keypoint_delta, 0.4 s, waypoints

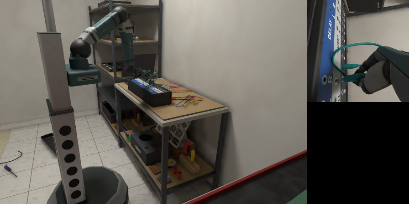R -15 407 1553, 68 73 9, 20 -30 93, 0, tips 5 49 118, 18 47 123, 7 46 61. Base. Camera 1339, 0 35 94, 100 0 0

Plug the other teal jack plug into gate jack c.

R498500499496505484502496514t514474507i498520503m499498515 B500500500
